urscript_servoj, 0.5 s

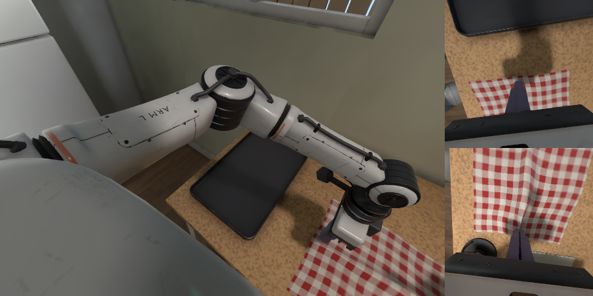R joints 98 68 -121 109 -95 66 -44, 402 -356 821, 0 0 -100, 100 -8 0, 2. L joints 86 -4 -107 76 90 -73 -13, 422 -83 822, 0 -1 -100, 100 -7 0, 0. Torso joints 369. Base. Camera 135 46 1337, 56 39 -73, 58 -82 0
servoj([1.7040, 1.1877, -2.1096, 1.9009, -1.6617, 1.1596, -0.7747]) # right
rq_move(251) # right
servoj([1.5050, -0.0756, -1.8621, 1.3285, 1.5725, -1.2714, -0.2308]) # left
rq_move(255) # left
set_torso([0.369])
set_base([0.000, 0.000, 0.0000])

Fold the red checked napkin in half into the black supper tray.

servoj([1.7030, 1.1881, -2.1105, 1.9008, -1.6621, 1.1593, -0.7750]) # right
rq_move(248) # right
servoj([1.5035, -0.0766, -1.8623, 1.3261, 1.5725, -1.2717, -0.2323]) # left
rq_move(175) # left
set_base([0.000, 0.000, -0.0001])
